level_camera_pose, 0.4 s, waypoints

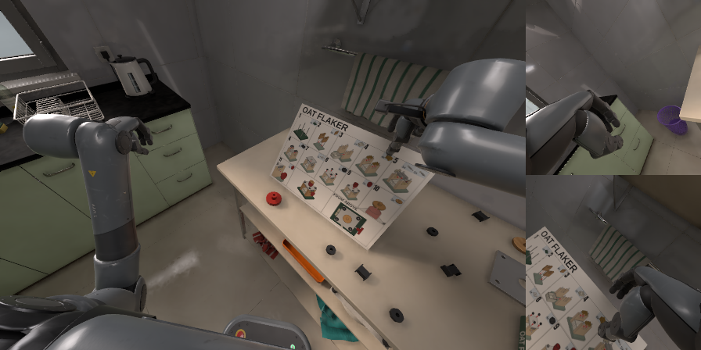R 315 259 362, 11 97 22, 46 -25 85, 55, tips 17 11 124, 27 83 125, 6 83 124, -13 40 67. L -346 333 429, -5 94 34, 9 34 -94, 14, tips 16 -31 123, 25 -62 124, 6 -62 124, -13 -40 66. Base. Camera 558, 0 73 68, 100 0 0
R579565341511597522546475585055t500500500i500500500m500500500r500500500 L414583357495594534509534406014t500500500i500500500m500500500r500500500 B500500500

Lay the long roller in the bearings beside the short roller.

R602563331517597518564475572056r500500499 Lt500501500
